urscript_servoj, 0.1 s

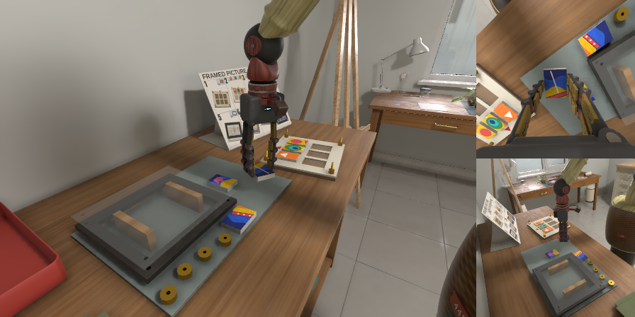R joints 21 21 31 86 0 41 30, 583 -213 927, 0 0 -100, 78 63 0, 49. Torso joints 249. Base. Camera 490 336 1218, 24 -86 -44, -97 -26 -1
servoj([0.3697, 0.3698, 0.5473, 1.5072, -0.0007, 0.7097, 0.5176])
rq_move(160)
set_torso([0.249])
set_base([0.000, 0.000, 0.0000])

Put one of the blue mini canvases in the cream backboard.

servoj([0.4268, 0.3332, 0.5300, 1.5216, 0.0030, 0.7583, 0.3756])
rq_move(169)
set_base([0.000, 0.000, 0.0001])
